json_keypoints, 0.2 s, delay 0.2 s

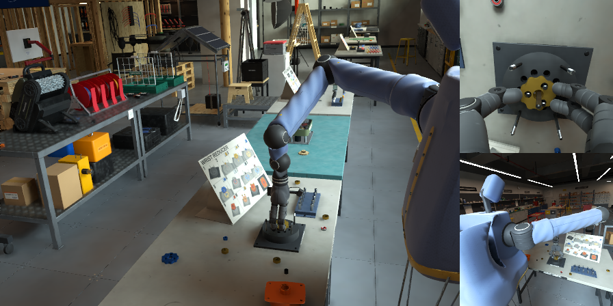R 588 -296 53, 0 -4 -100, -2 100 -4, 46, tips 0 -34 160, 15 35 161, -15 34 161. Base. Camera 282 1134 871, 31 -89 -33, -95 -31 -5
{"arm": {"points": [587.4, -290.6, 173.2, 588.6, -328.9, 54.8, 587.2, -262.7, 51.9], "thumb": [0.0, -34.3, 159.9], "index": [15.2, 34.6, 161.3], "middle": [-15.2, 34.3, 161.0]}, "base": [0.0, 0.0, 0.000]}

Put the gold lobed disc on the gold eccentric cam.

{"arm": {"points": [587.2, -305.6, 171.7, 588.3, -322.1, 50.1, 587.1, -271.0, 54.0], "thumb": [0.0, -16.9, 151.6], "index": [15.2, 19.7, 155.3], "middle": [-15.2, 21.3, 156.0]}, "base": [0.0, 0.0, 0.001]}
